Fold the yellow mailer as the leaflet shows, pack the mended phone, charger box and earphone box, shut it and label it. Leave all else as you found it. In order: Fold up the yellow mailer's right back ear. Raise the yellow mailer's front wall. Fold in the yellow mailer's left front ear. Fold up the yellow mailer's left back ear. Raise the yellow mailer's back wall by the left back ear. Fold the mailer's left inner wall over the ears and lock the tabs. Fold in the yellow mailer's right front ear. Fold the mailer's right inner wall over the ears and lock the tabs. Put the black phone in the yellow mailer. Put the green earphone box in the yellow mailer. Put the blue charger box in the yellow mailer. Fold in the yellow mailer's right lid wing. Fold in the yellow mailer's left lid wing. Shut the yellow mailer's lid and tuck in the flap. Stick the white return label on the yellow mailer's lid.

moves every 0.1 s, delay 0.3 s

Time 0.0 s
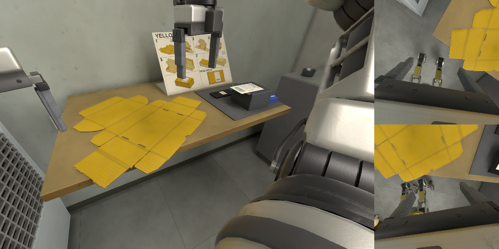C535 R507532349500600500569500573110e571497322 L435544293500600500568500573110e408500227 E453535

hold
R500498500 L500498500
R500493500e500493500 L500493500e500493500
R500487500e500486500 L500487500e500486500
R500481500e500481500 L500481500e500481500
R500477500e499479499 L500477500e501479500
R500475500e499478499 L500475500e501478500
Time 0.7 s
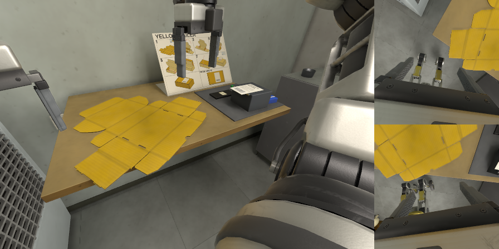C535 R507532349500600500569500573110e571498321 L435543293500600500568500573110e408501227 E453535

R500477500e500479500 L500477500e500479500
R500480500e500479500 L500480500e500479500
R500481500e500480500 L500481500e500480500
R500480500e500480500 L500480500e500480500
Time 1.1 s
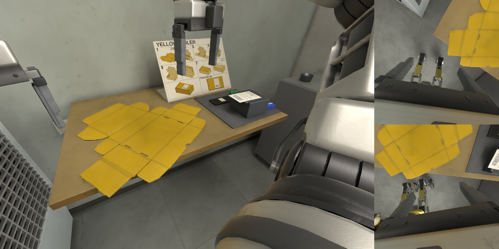C535 R507530349500600500569500573110e570498321 L435542293500600500568500573110e408501227 E453535

R500479500e500480500 L500479500e500480500
R500480500e500480500 L500480500e500480500
R500481500e500480500 L500480500e500480500
R500481500e500480500 L500481500e500480500
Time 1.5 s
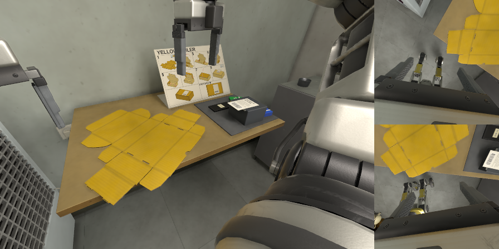C535 R507530349500600500569500573110e570497321 L435542293500600500568500573110e408500227 E453535

R500481500e500481500 L500482500e500481500
R500481500e500481500 L500481500e500481500
R500481500e500481500 L500480500e500481500
R500483500e501482501 L500483500e499482500
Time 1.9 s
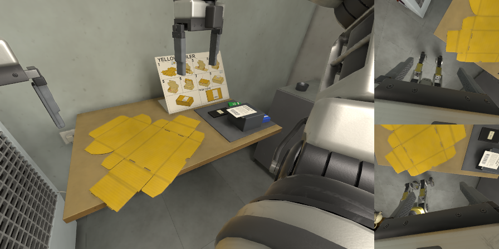C535 R507530349500600500569500573110e570497321 L435542293500600500568500573110e408500227 E453535

R500489500e502485502 L500489500e498484500
R500496500
hold
hold
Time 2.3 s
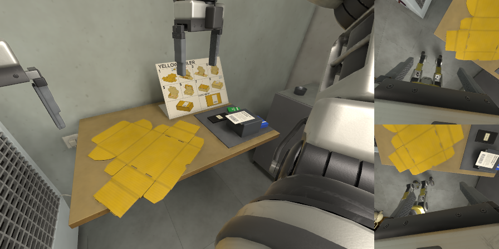C535 R507531349500600500569500573110e570498321 L435542293500600500568500573110e408501227 E453535

hold
hold
hold
B500500496
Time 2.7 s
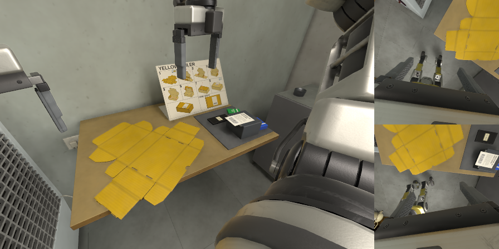C535 R507532349500600500569500573110e571497322 L435544293500600500568500573110e408500227 E453535

B500500489
B500500481
B500500474
B500500466
R501500500 L501500501 B500500459
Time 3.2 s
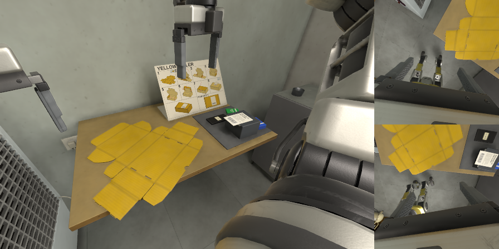C535 R507532349500600500569500573110e571497322 L435544293500600500568500573110e408500227 E453535

B500500452
B500500446
B500500441
B500500436
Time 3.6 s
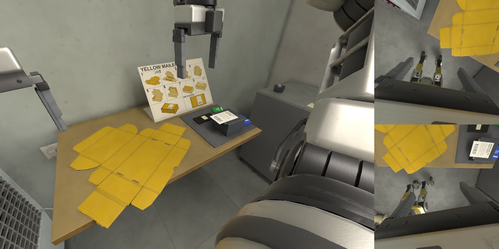C535 R507532349500600500569500573110e571497322 L435544293500600500568500573110e408500227 E453535

R501499500 B500500431
B500500426
B500500423
B500500421
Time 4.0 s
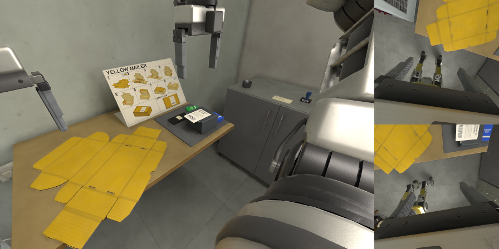C535 R507532349500600500569500573110e571497322 L436544293500600500568500573110e408500227 E453535

R500500500 B500500419
B500500418
B500500417
B500500417
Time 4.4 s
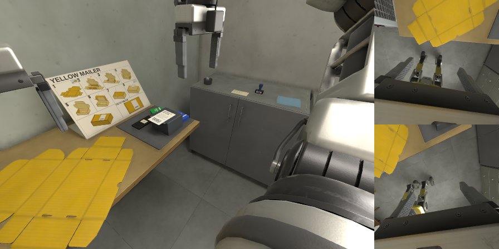C535 R507532349500600500569500573110e571498322 L436544293500600500568500573110e408500227 E453535

B500500418
B500500421
B500500423
B500500426
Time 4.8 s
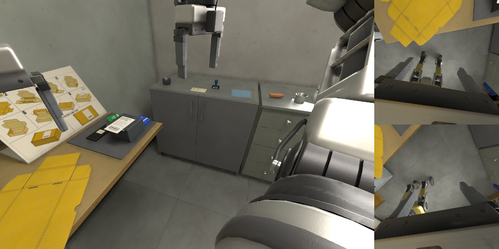C535 R507532349500600500569500573110e571498322 L436544293500600500568500573110e408500227 E453535

B500500430
B500500435
B500500440
B500500445
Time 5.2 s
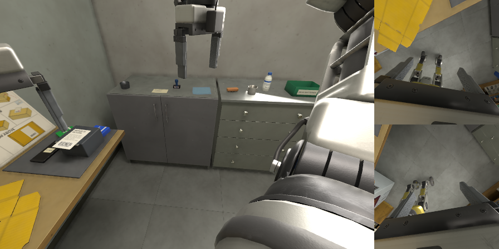C535 R507532349500600500569500573110e571498322 L436544293500600500568500573110e408500227 E453535

B500500451
R499500500 B500500458
B500500465
B500500472
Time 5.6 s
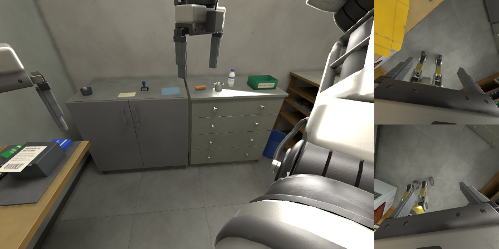C535 R507532349500600500569500573110e571498322 L436544293500600500568500573110e408500227 E453535

B500500480
L499500499 B500500488
R499500500 B501500495
B507500499
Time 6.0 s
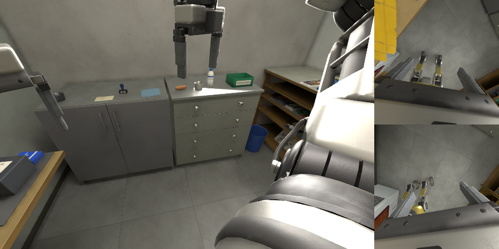C535 R507532349500600500569500573110e571497322 L436544293500600500568500573110e408500227 E453535

R499500500 B517500500
B530500500
B542500500
B552500499
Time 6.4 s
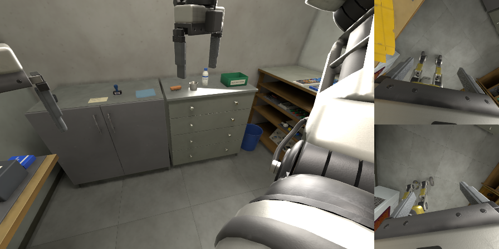C535 R507532349500600500569500573110e570497322 L435543293500600500568500573110e407500227 E453535

B558500499
B562500499
B563500499
B562500499
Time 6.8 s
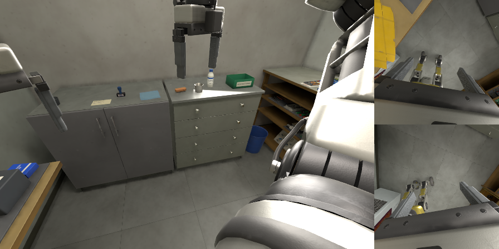C535 R507532349500600500569500573110e571497322 L435543293500600500568500573110e407500227 E453535

B558500500
B551500500
B542500500
B531500500
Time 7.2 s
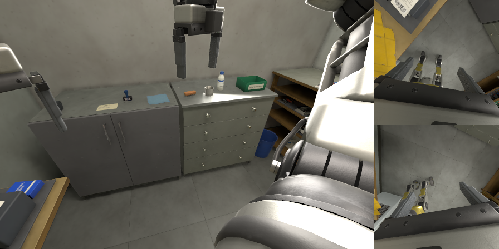C535 R507532349500600500569500573110e571497321 L435544293500600500568500573110e408500227 E453535

B519500500
hold
B500500505
B498500513
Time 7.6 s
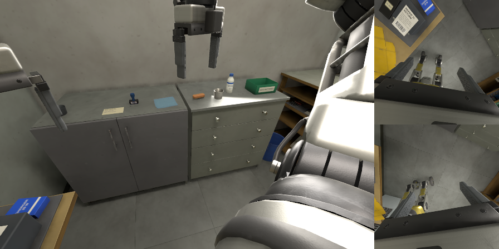C535 R507532349500600500569500573110e571497321 L435544293500600500568500573110e408500227 E453535

B499500522
B501500531
R498500500 L499500500 B501500539
B501500546
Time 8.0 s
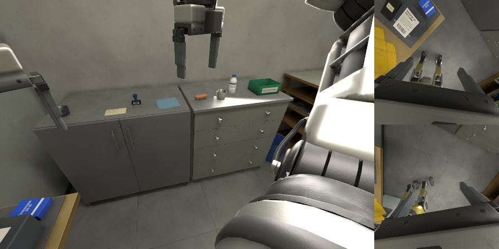C535 R507532349500600500569500573110e570497322 L435543293500600500568500573110e407500227 E453535

L499500499 B500500553
B500500560
B500500566
B500500571
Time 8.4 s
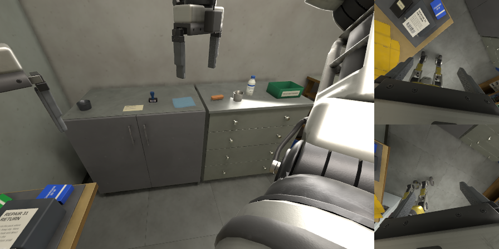C535 R507532349500600500569500573110e570497322 L435544293500600500568500573110e408500227 E453535

R499500500 B500500575
B500500578
B500500580
B500500581
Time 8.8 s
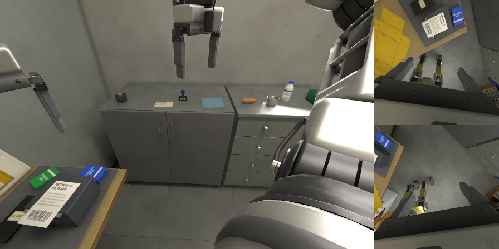C535 R507532349500600500569500573110e570497322 L435544293500600500568500573110e407500227 E453535

L500500499 B500500582
B500500581
B500500579
B500500577
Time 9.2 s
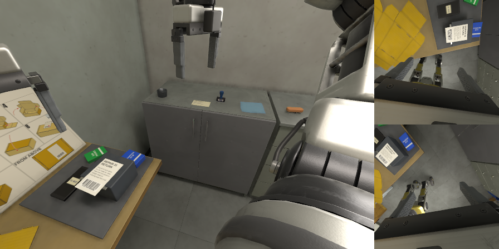C535 R506532349500600500569500573110e570497322 L435544293500600500568500573110e407500227 E453535

B500500574
B500500569
B500500564
B500500558
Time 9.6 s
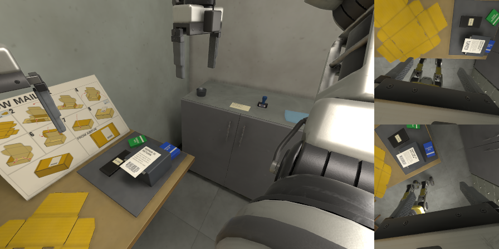C535 R506532349500600500569500573110e570497322 L435544292500600500568500573110e407500227 E453535

R501500500 B500500551
B500500544
L501499501 B500500536
B500500528
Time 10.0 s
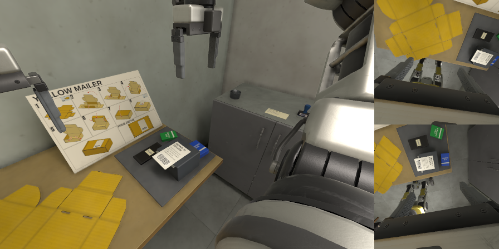C535 R506532349500600500569500573110e570497322 L435544292500600500568500573110e407500227 E453535

R501500500 B500500519
B500500511
R502500500
hold
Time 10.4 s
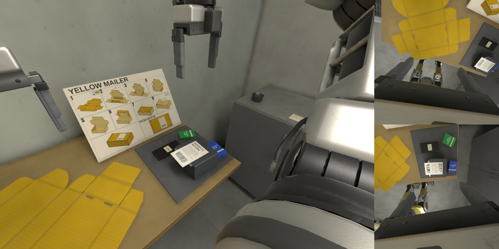C535 R507532349500600500569500573110e570497322 L435543293500600500568500573110e408500227 E453535

hold
hold
R499500500 L500501500
hold
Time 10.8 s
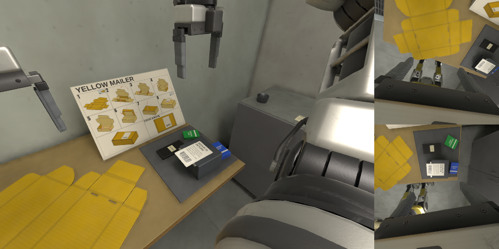C535 R507532349500600500569500573110e571497322 L435543293500600500568500573110e408500227 E453535

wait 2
E507502
E529511
E561523
E593535
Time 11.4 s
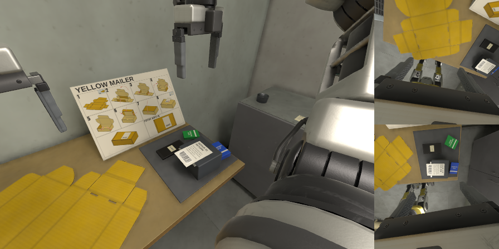C535 R507532349500600500569500573110e571497322 L435544293500600500568500573110e408500227 E453535

E614542
E618543
E603537
E571526
